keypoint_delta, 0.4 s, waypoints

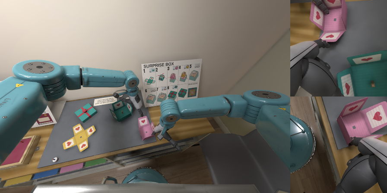R 111 527 133, 43 74 -52, -52 67 53, 96, tips 17 -31 114, 27 142 99, 5 41 64. L -91 515 336, -48 85 24, -75 -53 40, 96, tips 17 31 114, 24 -139 100, 6 -40 64. Base. Head 0 50. Camera 593, 0 77 64, 100 0 0

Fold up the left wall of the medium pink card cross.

R499505502500496499509495492t500499500i499502498m500500500 L512488465503502500494498501t500500500i503498498m500500501
